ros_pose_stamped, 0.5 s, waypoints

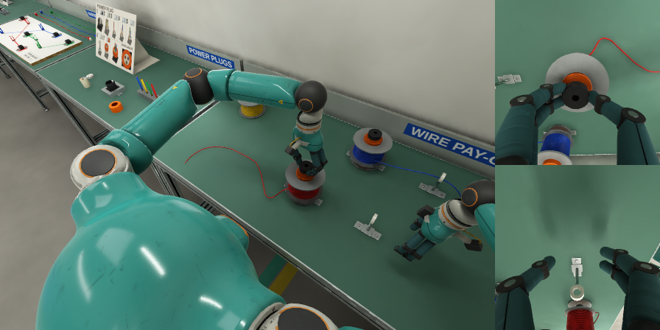R 483 -312 78, 0 22 -98, -100 -2 0, 66, tips 0 -42 146, 12 41 146, -12 41 147. L 483 3 144, 0 -3 -100, 13 99 -3, 29, tips 0 22 144, 12 -23 146, -12 -24 146. Base. Camera 26 -238 744, 45 48 -76, 65 -75 -9
right_pose: {position: {x: 0.4833, y: -0.3121, z: 0.0775}, orientation: {x: -0.709, y: 0.697, z: 0.078, w: 0.080}}
right_gripper: {position: 0.0664}
right_thumb: {thumb_x: 0.0000, thumb_y: -0.0422, thumb_z: 0.1455}
right_index: {index_x: 0.0115, index_y: 0.0412, index_z: 0.1463}
right_middle: {middle_x: -0.0115, middle_y: 0.0412, middle_z: 0.1465}
left_pose: {position: {x: 0.4835, y: 0.0028, z: 0.1444}, orientation: {x: 0.067, y: 0.998, z: -0.015, w: 0.003}}
left_gripper: {position: 0.0290}
left_thumb: {thumb_x: 0.0000, thumb_y: 0.0223, thumb_z: 0.1443}
left_index: {index_x: 0.0115, index_y: -0.0235, index_z: 0.1459}
left_middle: {middle_x: -0.0115, middle_y: -0.0242, middle_z: 0.1462}
base: {forward: 0.0000, left: 0.0000, turn_left: 0.000}

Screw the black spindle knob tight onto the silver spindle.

right_pose: {position: {x: 0.4834, y: -0.3123, z: 0.0778}, orientation: {x: -0.709, y: 0.697, z: 0.078, w: 0.080}}
right_gripper: {position: 0.0669}
right_thumb: {thumb_x: 0.0000, thumb_y: -0.0424, thumb_z: 0.1455}
right_index: {index_x: 0.0115, index_y: 0.0419, index_z: 0.1463}
right_middle: {middle_x: -0.0115, middle_y: 0.0422, middle_z: 0.1465}
left_pose: {position: {x: 0.4834, y: 0.0027, z: 0.1402}, orientation: {x: 0.102, y: 0.995, z: -0.015, w: 0.003}}
left_gripper: {position: 0.0144}
left_thumb: {thumb_x: 0.0000, thumb_y: -0.0090, thumb_z: 0.1288}
left_index: {index_x: 0.0115, index_y: 0.0035, index_z: 0.1350}
left_middle: {middle_x: -0.0115, middle_y: 0.0037, middle_z: 0.1347}
base: {forward: -0.0001, left: 0.0000, turn_left: 0.000}
